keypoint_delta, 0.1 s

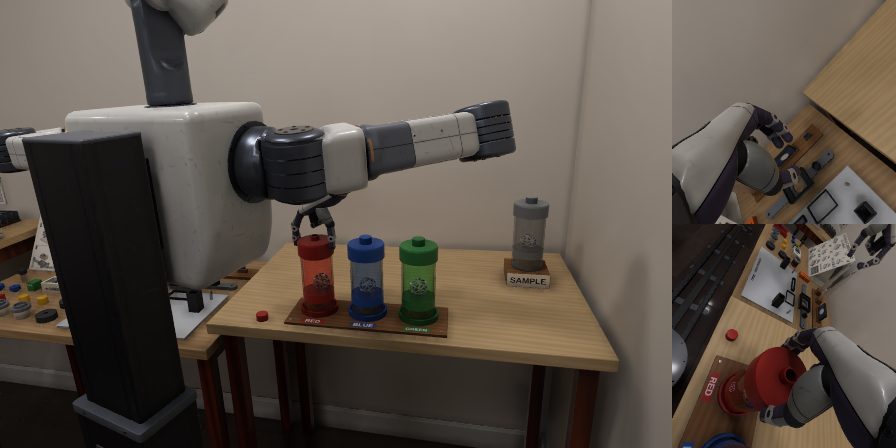R -69 379 1066, 1 100 1, -88 1 47, 80, tips 16 1 124, 24 96 125, 6 97 125, -10 42 56, -22 42 51. L -406 298 1323, 1 100 1, -49 1 -87, 32, tips 15 -24 124, 24 -70 125, 6 -70 125, -10 -40 66, -22 -39 60. Base. Camera 1391, -1 30 95, 100 5 0

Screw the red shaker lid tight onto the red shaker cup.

R500505500471500485528500511t501536496i499481501m500482499r500500500l501499501 L501500502501500503497501495t500500500i500500500m500499500r500500500l500500500 B500500500
